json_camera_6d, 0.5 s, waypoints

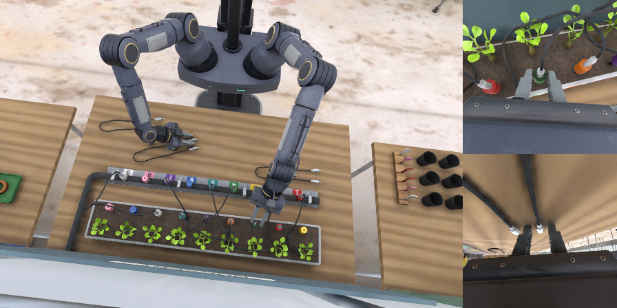R -182 -64 1233, 65 10 76, -24 -91 33, 27. L 94 240 1003, -31 84 46, -91 -39 10, 24. Base. Camera 1957, 5 -35 -94
{"right": {"position": [-0.182, -0.064, 1.233], "rotation": [-0.721, 0.397, 0.568, -0.244, -0.913, 0.328], "gripper": 0.027}, "left": {"position": [0.094, 0.240, 1.003], "rotation": [-0.261, 0.386, -0.885, -0.915, -0.391, 0.099], "gripper": 0.024}, "base": [0.000, 0.000, 0.000]}

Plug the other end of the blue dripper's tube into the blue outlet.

{"right": {"position": [-0.182, -0.064, 1.233], "rotation": [-0.721, 0.397, 0.568, -0.244, -0.913, 0.327], "gripper": 0.000}, "left": {"position": [0.094, 0.240, 1.003], "rotation": [-0.261, 0.386, -0.885, -0.915, -0.391, 0.099], "gripper": 0.024}, "base": [0.000, 0.000, 0.000]}
